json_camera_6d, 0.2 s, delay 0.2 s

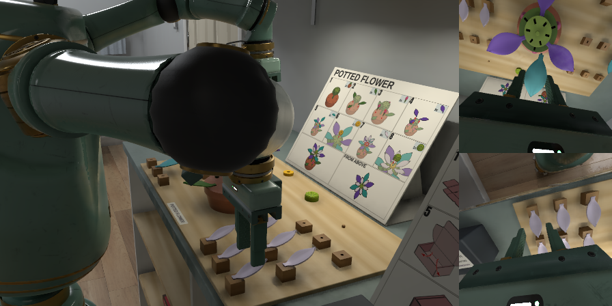R 32 148 669, 2 95 32, -37 -29 88, 42. L 70 -87 958, 7 95 30, -37 -25 89, 41. Base. Camera 434, -1 -95 -32
{"right": {"position": [0.032, 0.148, 0.669], "rotation": [-0.927, 0.136, -0.350, -0.375, -0.294, 0.879], "gripper": 0.042}, "left": {"position": [0.070, -0.087, 0.958], "rotation": [-0.926, 0.174, -0.335, -0.371, -0.252, 0.894], "gripper": 0.041}, "base": [0.000, 0.000, 0.000]}

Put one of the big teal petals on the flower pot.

{"right": {"position": [0.032, 0.148, 0.669], "rotation": [-0.927, 0.137, -0.350, -0.375, -0.295, 0.879], "gripper": 0.042}, "left": {"position": [0.079, -0.061, 0.953], "rotation": [-0.925, 0.185, -0.331, -0.370, -0.246, 0.896], "gripper": 0.033}, "base": [0.000, 0.000, 0.000]}
